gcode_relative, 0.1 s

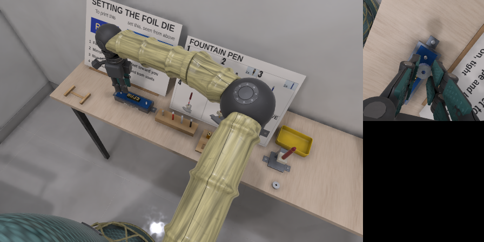R 667 243 81, 0 0 -100, 95 31 0, 23. Base. Camera 244 -206 801, 47 20 -86, 46 -88 5

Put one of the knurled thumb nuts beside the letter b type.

G91 G1 X-0.3 Y-0.3 Z-2.1 A0.0 B0.0 C0.0 S0.0
